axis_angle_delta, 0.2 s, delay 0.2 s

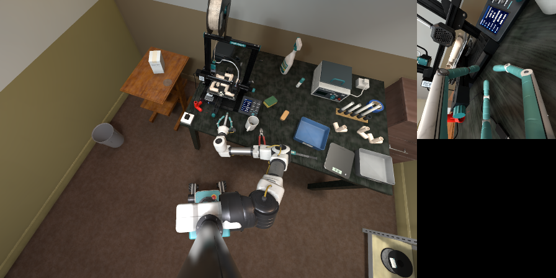R 675 -186 784, 90 -29 -33, -31 10 -94, 39, tips 0 -26 200, 22 13 200, -22 13 200. Base. Camera 109 -10 1786, 36 -2 -93, -6 -100 0

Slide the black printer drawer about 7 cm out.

position: 2.8 -1.4 -0.2; rotation: -0.21 -0.84 -0.50 4.5; gripper: 4.4; thumb: 0.0 -0.2 0.0; index: 0.3 0.1 0.0; middle: -0.3 0.1 0.0
base: 0.0 0.0 0.0
